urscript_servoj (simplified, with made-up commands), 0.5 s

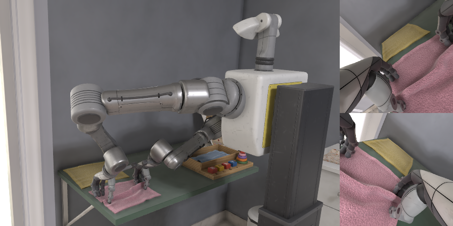R joints 57 0 -93 85 17 -87 107, 504 199 17, 1 0 -100, 100 1 1, 36, tips 15 30 133, 25 81 135, 7 83 135, -11 77 131. L joints 54 78 -93 111 -160 38 -90, 502 390 18, 1 0 -100, -100 -1 -1, 59, tips 13 -14 134, 25 -89 135, 7 -90 135, -11 -90 131. Torso joints 786. Base. Camera -603 1005 669, 74 -64 -22, -65 -76 4
right: servoj([0.9931, -0.0051, -1.6257, 1.4819, 0.3051, -1.5167, 1.8703])
right: rq_move(166)
right: set_thumb([0.015, 0.030, 0.133])
right: set_index([0.025, 0.081, 0.135])
right: set_middle([0.007, 0.083, 0.135])
right: set_ring([-0.011, 0.077, 0.131])
left: servoj([0.9436, 1.3655, -1.6253, 1.9322, -2.7999, 0.6547, -1.5709])
left: rq_move(111)
left: set_thumb([0.013, -0.014, 0.134])
left: set_index([0.025, -0.089, 0.135])
left: set_middle([0.007, -0.090, 0.135])
left: set_ring([-0.011, -0.090, 0.131])
set_torso([0.786])
set_base([0.000, 0.000, 0.0000])

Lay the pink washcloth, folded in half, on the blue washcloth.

right: servoj([0.9907, -0.0066, -1.6263, 1.4782, 0.3100, -1.5124, 1.8687])
right: rq_move(129)
right: set_thumb([0.013, 0.016, 0.134])
right: set_index([0.025, 0.086, 0.135])
right: set_middle([0.007, 0.087, 0.135])
right: set_ring([-0.011, 0.086, 0.131])
left: servoj([0.9425, 1.3608, -1.6299, 1.9250, -2.7956, 0.6493, -1.5731])
left: rq_move(144)
left: set_thumb([0.013, -0.028, 0.133])
left: set_index([0.024, -0.081, 0.135])
left: set_middle([0.007, -0.086, 0.135])
left: set_ring([-0.011, -0.085, 0.131])
